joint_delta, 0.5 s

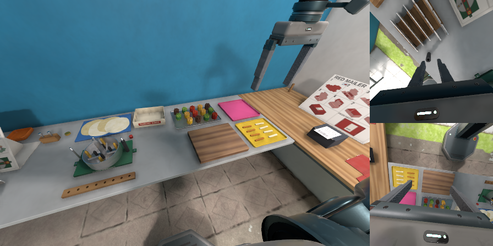R joints -6 129 23 108 -49 90 -152, 441 -425 419, 0 0 -100, 0 100 0, 128. L joints 116 82 -121 84 -86 85 62, 492 685 119, 0 -1 -100, 87 -49 0, 40. Torso joints 704. Base. Camera 134 -22 600, 72 -21 -66, -28 -96 0

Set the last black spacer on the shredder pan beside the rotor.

L495505502484495499480500 B500500500
